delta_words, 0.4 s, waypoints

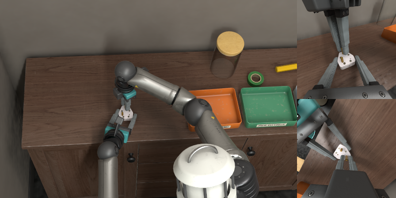R -20 1589 856, 1 100 0, -55 1 84, 15. L -18 1615 830, 24 47 85, 96 0 -27, 55. Camera 1631, 4 87 49, 100 -4 0

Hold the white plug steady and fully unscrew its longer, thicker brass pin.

R away 1 cw 17 L right 0 close 10
